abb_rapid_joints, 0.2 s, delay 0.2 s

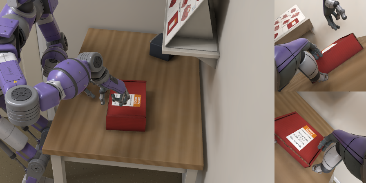R joints 114 64 -86 129 65 -69 53, 456 -168 922, -13 0 -99, 95 29 -12, 53, tips 15 13 124, 23 81 126, 6 81 125, -10 40 66. L joints 37 27 -75 131 -62 -76 71, 377 -16 836, 68 -10 -72, -72 10 -69, 54, tips 15 -12 124, 23 -82 126, 6 -81 125, -10 -40 66. Torso joints 380. Base. Camera 612 -1300 1892, -4 78 -63, 99 9 4
T_ROB_R: MoveAbsJ [114.2,64.4,-86.4,129.1,64.9,-69.1,52.7], vmax, fine, tool0;
T_ROB_R: g_MoveTo 52.6;
T_ROB_R: Set_thumb [15.2,13.0,124.2];
T_ROB_R: Set_index [23.5,80.5,125.7];
T_ROB_R: Set_middle [6.1,80.7,125.3];
T_ROB_R: Set_ring [-9.8,40.3,65.8];
T_ROB_L: MoveAbsJ [37.0,27.0,-75.3,130.9,-61.8,-75.8,71.2], vmax, fine, tool0;
T_ROB_L: g_MoveTo 54.4;
T_ROB_L: Set_thumb [14.9,-12.1,124.3];
T_ROB_L: Set_index [23.5,-81.5,125.6];
T_ROB_L: Set_middle [6.3,-81.4,125.1];
T_ROB_L: Set_ring [-10.0,-40.1,66.2];
Set_torso [379.9];
Set_base [0.0,0.0,0.0];

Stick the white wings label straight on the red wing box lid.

T_ROB_R: MoveAbsJ [113.7,76.0,-85.7,130.5,63.4,-61.0,43.3], vmax, fine, tool0;
T_ROB_R: g_MoveTo 54.6;
T_ROB_R: Set_thumb [15.3,11.8,124.2];
T_ROB_R: Set_index [23.5,81.3,125.7];
T_ROB_R: Set_middle [6.0,81.5,125.2];
T_ROB_R: Set_ring [-9.8,40.3,65.7];
T_ROB_L: MoveAbsJ [38.2,51.0,-71.1,140.6,-56.7,-63.4,82.7], vmax, fine, tool0;
T_ROB_L: g_MoveTo 55.2;
T_ROB_L: Set_thumb [15.0,-11.5,124.3];
T_ROB_L: Set_index [23.4,-81.3,125.6];
T_ROB_L: Set_middle [6.3,-81.7,125.1];
T_ROB_L: Set_ring [-10.0,-39.8,65.5];
Set_torso [378.9];
